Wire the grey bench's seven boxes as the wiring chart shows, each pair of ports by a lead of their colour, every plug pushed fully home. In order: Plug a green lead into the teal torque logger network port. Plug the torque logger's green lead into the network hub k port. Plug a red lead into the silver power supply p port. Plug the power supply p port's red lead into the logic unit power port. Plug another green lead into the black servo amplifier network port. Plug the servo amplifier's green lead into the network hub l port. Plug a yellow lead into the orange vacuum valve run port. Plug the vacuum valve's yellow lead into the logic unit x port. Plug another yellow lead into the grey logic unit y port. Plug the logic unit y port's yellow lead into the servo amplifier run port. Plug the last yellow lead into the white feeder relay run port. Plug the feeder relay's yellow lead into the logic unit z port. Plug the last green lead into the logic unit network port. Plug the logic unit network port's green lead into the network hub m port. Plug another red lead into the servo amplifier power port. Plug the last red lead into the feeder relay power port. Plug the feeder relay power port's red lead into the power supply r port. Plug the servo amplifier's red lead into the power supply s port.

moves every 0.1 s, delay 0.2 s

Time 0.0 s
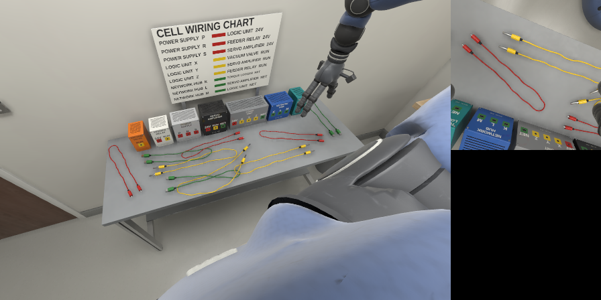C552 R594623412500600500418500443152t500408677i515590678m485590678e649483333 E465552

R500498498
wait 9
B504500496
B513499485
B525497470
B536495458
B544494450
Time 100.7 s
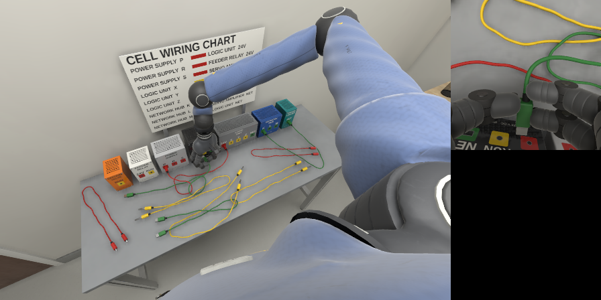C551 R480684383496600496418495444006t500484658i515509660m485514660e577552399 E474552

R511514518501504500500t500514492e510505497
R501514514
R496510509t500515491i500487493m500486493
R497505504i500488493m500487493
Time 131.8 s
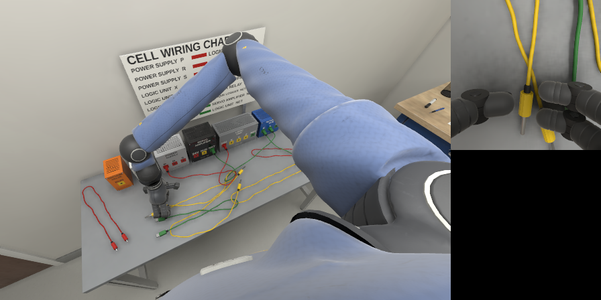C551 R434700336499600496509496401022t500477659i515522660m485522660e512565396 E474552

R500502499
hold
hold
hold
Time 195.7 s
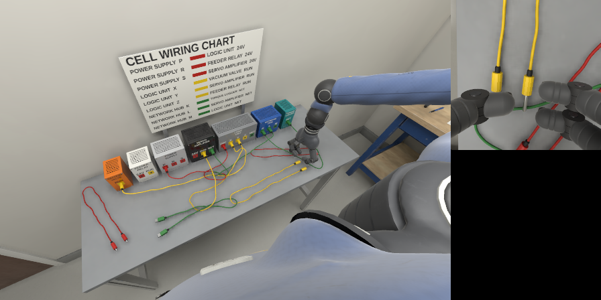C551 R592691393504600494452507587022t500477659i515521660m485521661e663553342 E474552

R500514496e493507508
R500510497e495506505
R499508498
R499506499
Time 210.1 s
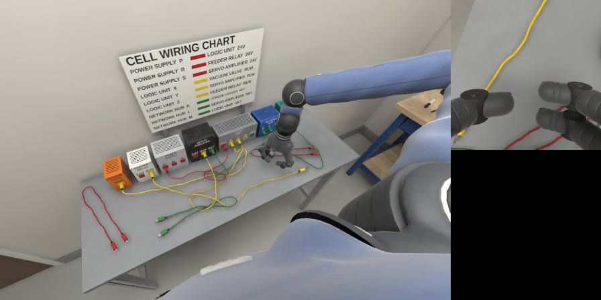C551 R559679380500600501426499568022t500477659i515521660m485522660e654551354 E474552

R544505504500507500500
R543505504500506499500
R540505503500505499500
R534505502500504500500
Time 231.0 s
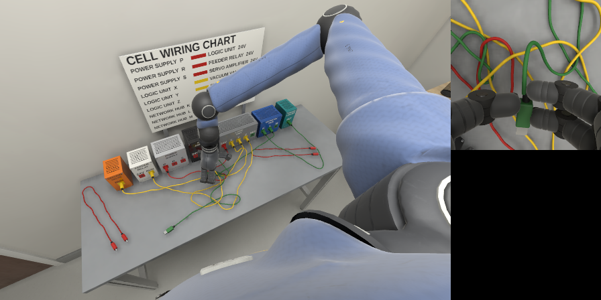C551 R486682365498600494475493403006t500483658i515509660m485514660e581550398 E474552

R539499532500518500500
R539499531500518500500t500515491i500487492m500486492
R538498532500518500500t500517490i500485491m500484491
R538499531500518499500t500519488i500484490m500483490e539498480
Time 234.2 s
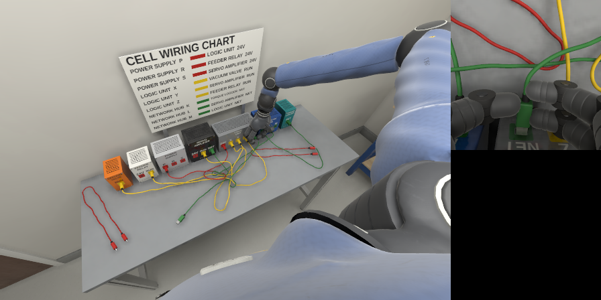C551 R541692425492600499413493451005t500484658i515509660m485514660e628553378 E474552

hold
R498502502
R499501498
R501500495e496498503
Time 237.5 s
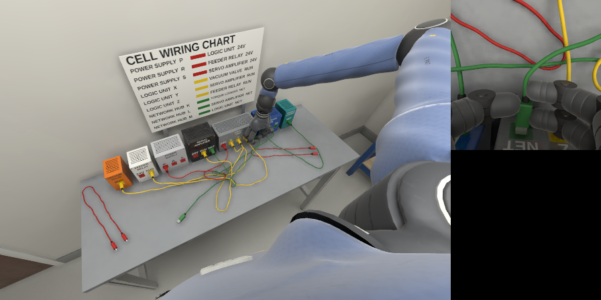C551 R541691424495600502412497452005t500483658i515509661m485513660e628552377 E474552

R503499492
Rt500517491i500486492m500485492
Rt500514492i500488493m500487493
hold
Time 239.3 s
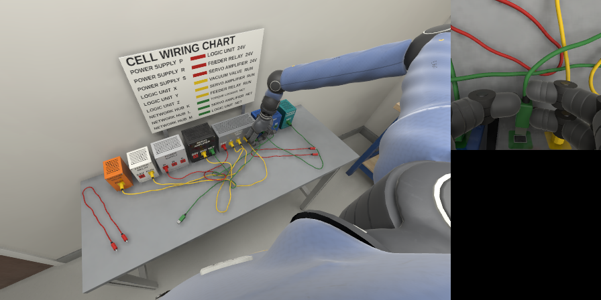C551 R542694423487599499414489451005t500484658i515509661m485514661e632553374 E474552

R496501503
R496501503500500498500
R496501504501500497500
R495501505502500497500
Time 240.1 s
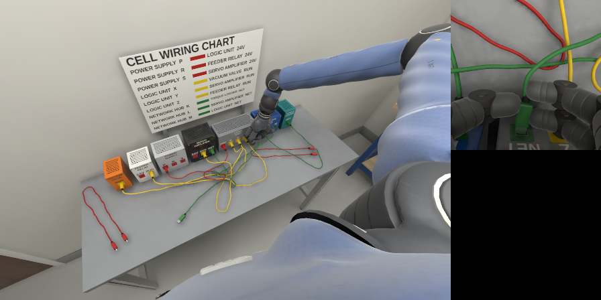C551 R541693425489599500414490451005t500484659i515509661m485513661e630554376 E474552

R496501504501500498500
R497501502
R498501499
R499501498
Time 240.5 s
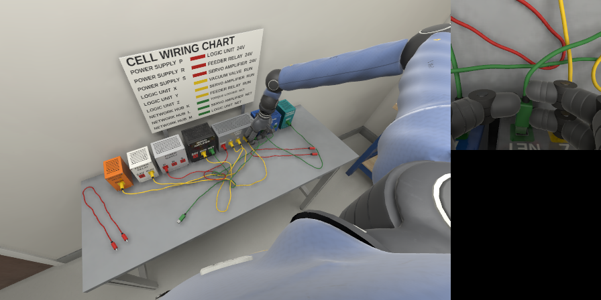C551 R541693425489599500413490451005t500483659i515509661m485513661e630554376 E474552

R499501498
hold
hold
hold
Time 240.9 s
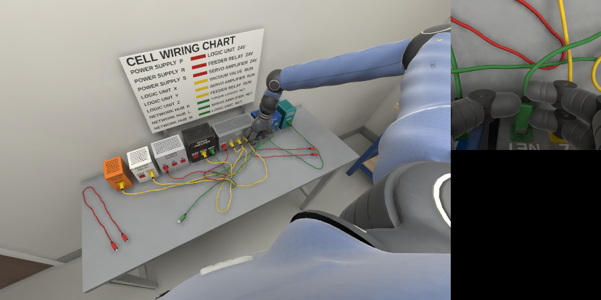C551 R542693424489599501413491451005t500483659i515508660m485513661e631554375 E474552

hold
hold
hold
hold
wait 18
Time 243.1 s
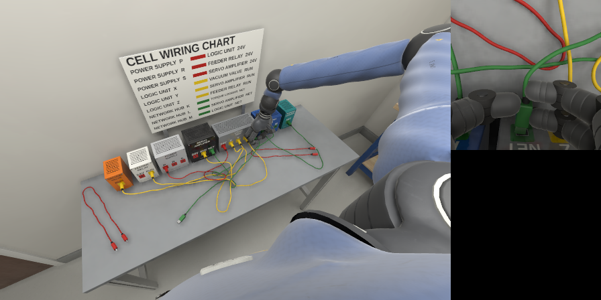C551 R542693424489599501413491451005t500484659i515508660m485513661e631554375 E474552

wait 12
R498500497501499498500
R498499497
R498499497501500498500
hold
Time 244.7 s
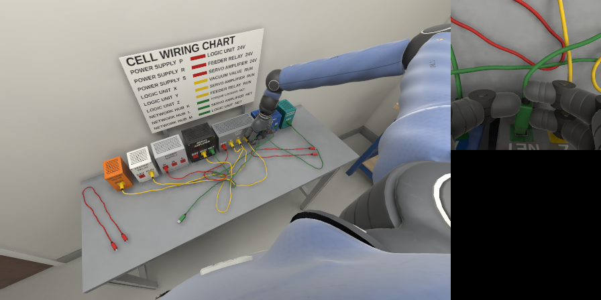C551 R541693424490599501413492451004t500483659i515507659m485513661e631554375 E474552

hold
hold
hold
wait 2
R499500497
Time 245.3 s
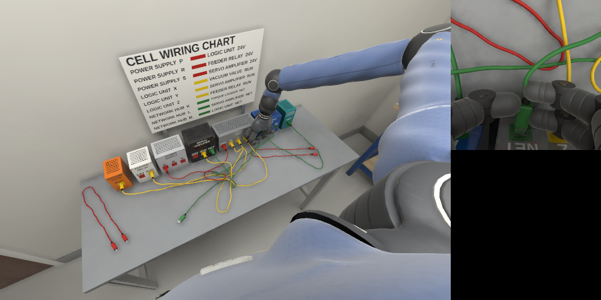C551 R541693424490600502413493452004t500484659i515507659m485513660e631553375 E474552

R500500496500499499500
R500500496500497499500
R499500497501496499500
hold
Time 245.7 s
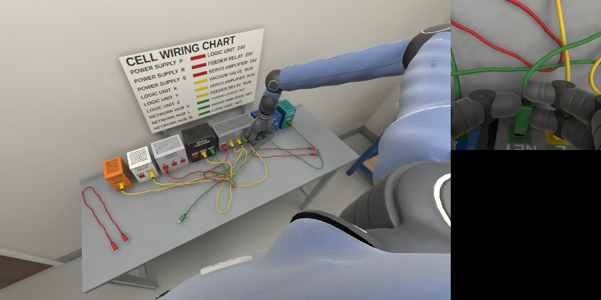C551 R542693423491600502413493451004t500484659i515507659m485513661e631553374 E474552

hold
hold
R500499500
R501499501
R500499501500500500500
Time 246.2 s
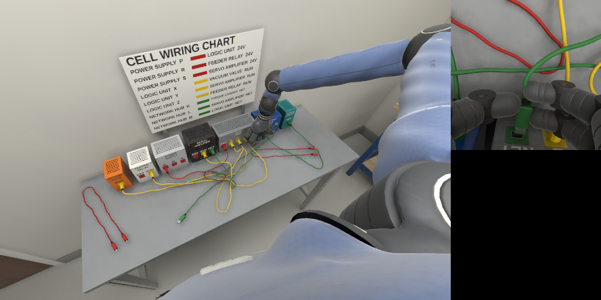C551 R541693423491600502415493448004t500484659i515507659m485513661e631553375 E474552

R499499501e496499503
R498499502
R498499503
R498500502500500498500
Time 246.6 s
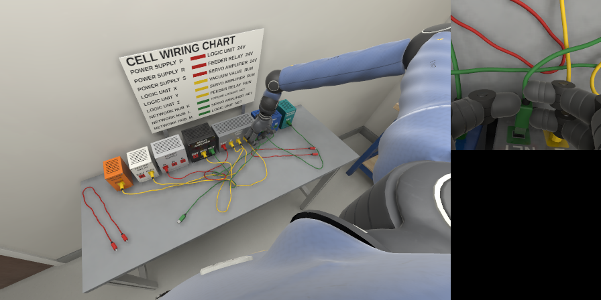C551 R542693423490600502415493448004t500484659i515507659m485513661e631553375 E474552

R498501502501500497500
R498501502
R498501502501501498500
R497501503501501499500
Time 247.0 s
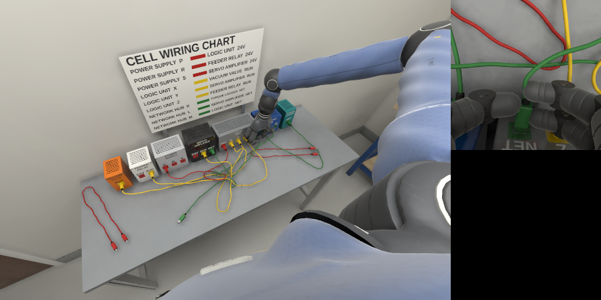C551 R541692425492600502415494447004t500484659i515507659m485513661e630552376 E474552

R497501504
R497501504
hold
R497501504501501499500
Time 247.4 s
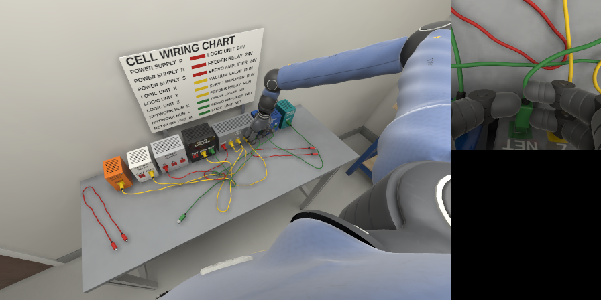C551 R541692425491600503415494447004t500484659i515507659m485513661e630552376 E474552

hold
R497501503
R497501503500501500500
R497501502499502501500
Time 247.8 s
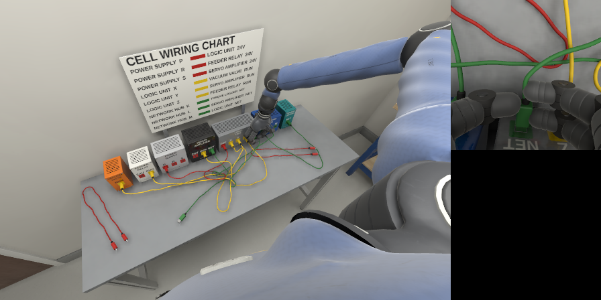C551 R541692426491600503415494448004t500484659i515507659m485513661e630553376 E474552

R497501502498502502500
R496500502499502502500
R496500503
hold
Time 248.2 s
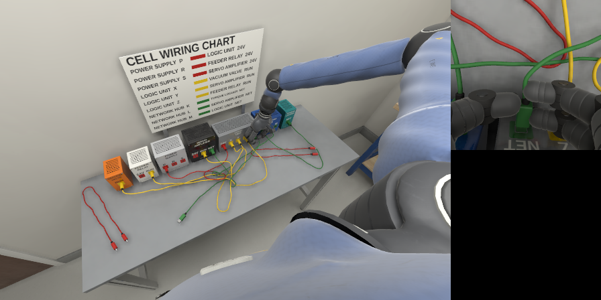C551 R541693425488599502415491449004t500484659i515507659m485514661e631553375 E474552

hold
R496500503500501498500
R496500502501501496500
R496500502502500495500
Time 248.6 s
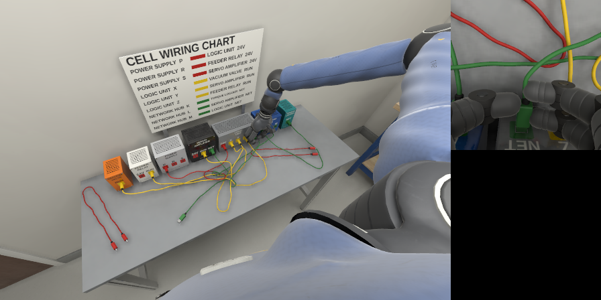C551 R541693425487599502414490450004t500484659i515507659m485514661e632553375 E474552

R496501502503500495500
R496501502503501495500
R497502502502501495500
hold
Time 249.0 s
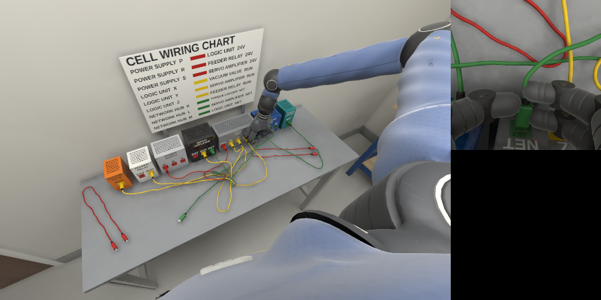C551 R541692425492600504414496449004t500483659i515506659m485513661e630553376 E474552

R497503503
hold
hold
R497503502499501500500
R497503502498501502500
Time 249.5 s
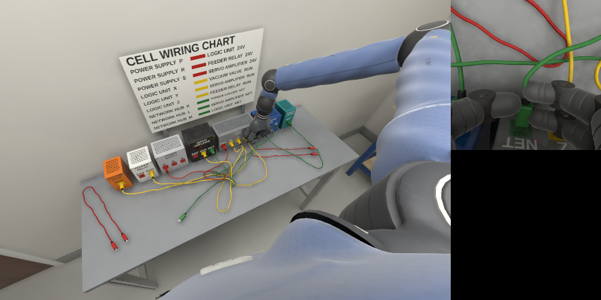C551 R541692426494600506414498449004t500484659i515506659m485513661e628553377 E474552

R497502503498501504500
R497501503498501504500
R496501504499500503500
R495501505500500503500
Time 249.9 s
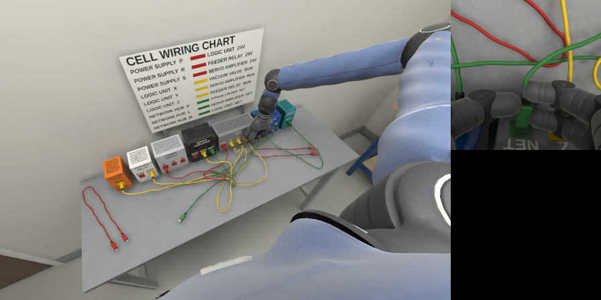C551 R541693425489599503414492450004t500484659i515507659m485514661e631553375 E474552

R495501507500501502500
R494501507501501502500
hold
R494500507
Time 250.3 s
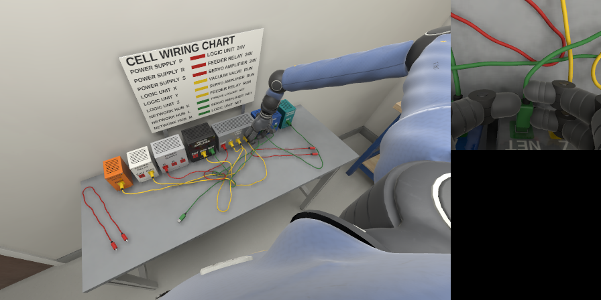C551 R541693426485599502414488450004t500484658i515507659m485514661e633554374 E474552

hold
R494500507
R495500506
R497499503e495497504
R500498499t500519488i500486491e499498501
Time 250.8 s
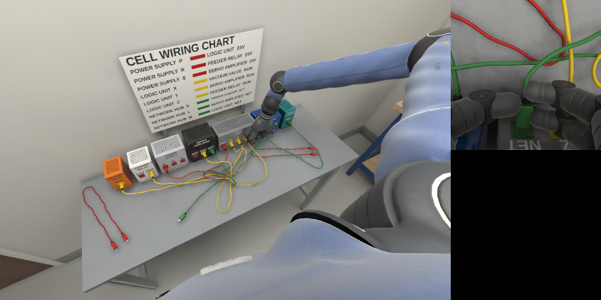C551 R541693426483599503414487450005t500484658i515507659m485514661e634555373 E474552

Rt500514491i500492494m500487492
R499499499t500503497i500504498m500498496
Rt500495500i500512500m500505498
Rt500494501i500513501m500506499
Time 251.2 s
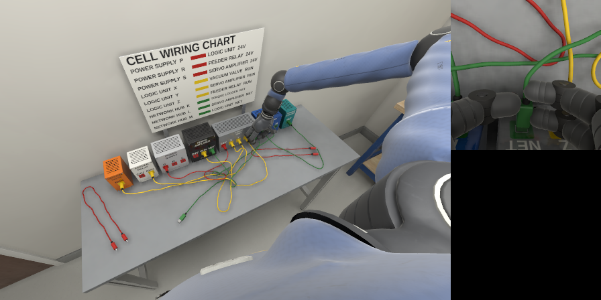C551 R541693425484599503414487451005t500484658i515508660m485514661e635553372 E474552

Rt500494501i500511501m500506500
Rt500495501i500505501
Ri500501500m500501500
R500498499499500500500t500497501i500499500
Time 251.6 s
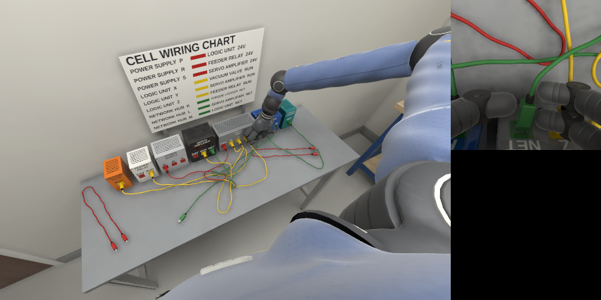C551 R541693425483599503414487451020t500479658i515521660m485521660e635553372 E474552

R501498498497502500500
R501498497495504500500
R501499497496503500500
Rt500501500
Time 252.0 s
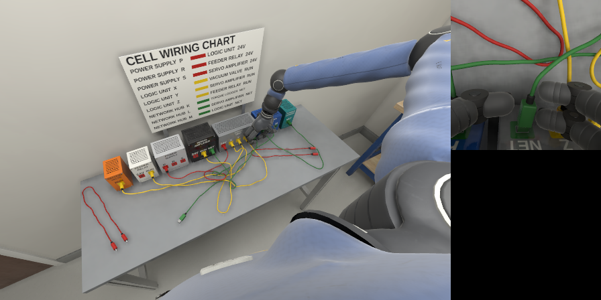C551 R541692425484599500413486453022t500477659i515521660m485521660e634553372 E474552

Rt500501500m500499500
Rt500505500i500496500m500496500
Rt500505500i500495500m500495500
Rt500505500i500495500m500501500
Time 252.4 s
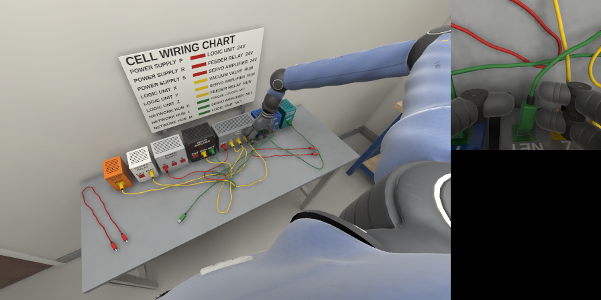C551 R542693424484599498412485455022t500477659i515521660m485521660e634553373 E474552

Rt500504500i500495500m500502500
Rt500503500i500495500
Rt500503500i500495500
R499498499t500504500i500495500
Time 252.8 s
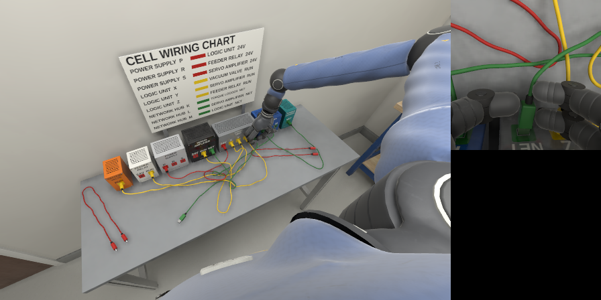C551 R542693424484599498412485455013t500483659i515515660m485521660e634553373 E474552

Rt500504500i500494500
Rt500499499i500494499
Rt500498499i500493499
Rt500503497i500496497m500498499
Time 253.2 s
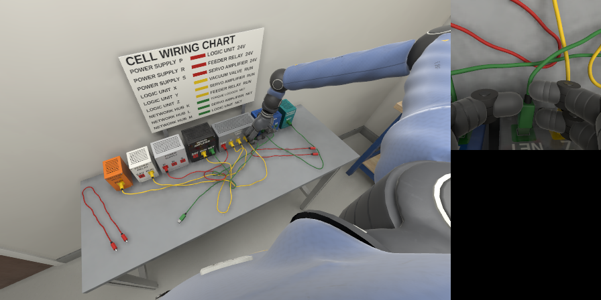C551 R541693424484599498412484455009t500485660i515512662m485521660e634553373 E474552

Rt500510495i500493495m500493497
Rt500517490i500489491m500488494
Rt500520487i500484489m500486493
hold
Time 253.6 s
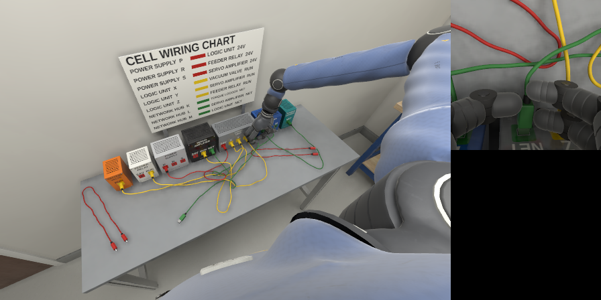C551 R542693424484599498412484455006t500485659i515509661m485518659e634553373 E474552

Ri500485491m500487494
Rt500519487i500485491m500486494
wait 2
Ri500484490
hold
Rt500520486
Rm500486493
R498498500
R497498502
R496498504
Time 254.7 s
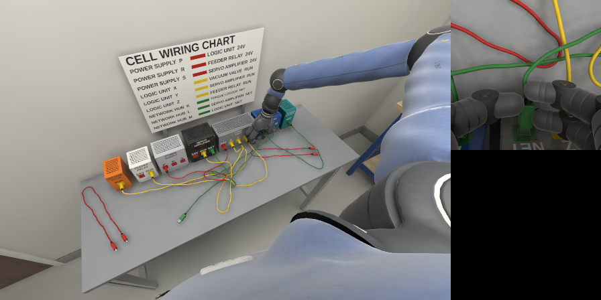C551 R542693424484599498412485455004t500486659i515507660m485517659e634553373 E474552

R495498505
R495498506
R495498507
R494497508
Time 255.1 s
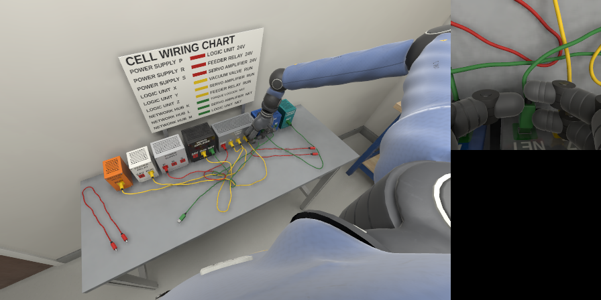C551 R541693425484599498412485455003t500487659i515507660m485517659e633554374 E474552

R494497509
R494498508
hold
hold
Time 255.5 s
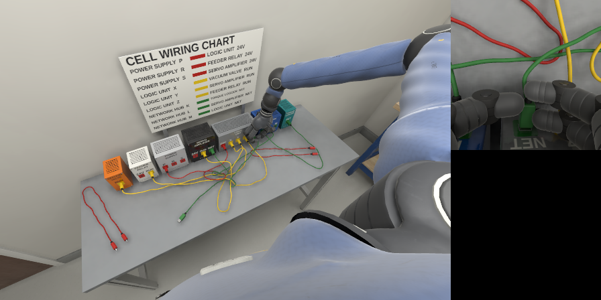C551 R541692427484599498412485455003t500487659i515507660m485517659e631554375 E474552

R498498501
R500498499
Rt500514490i500491493m500489495
Rt500503496i500502498m500496499
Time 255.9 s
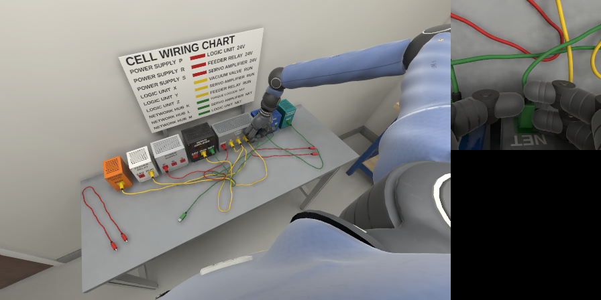C551 R541692427484599498412485455003t500487659i515507660m485517659e632554374 E474552

R499499499t500495500i500510500m500500501
Rt500494500i500510500m500501501
Rt500494500i500509500m500501501
R500499499t500497500i500504500
